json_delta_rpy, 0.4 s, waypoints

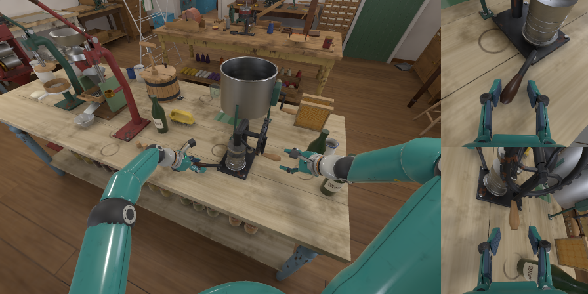R 476 -435 145, 78 14 -62, 57 -57 59, 54. L 662 -140 31, 10 -70 -71, -99 -14 0, 50. Camera 137 -30 697, 65 -26 -72, -37 -93 0

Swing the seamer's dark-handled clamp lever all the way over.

{"right": {"position": {"x": -0.5, "y": 0.2, "z": 0.4}}, "left": {"position": {"x": -35.9, "y": 3.8, "z": 0.5}, "rotation": {"roll": -0.5, "pitch": 0.0, "yaw": 2.1}, "grip": 0.51}}
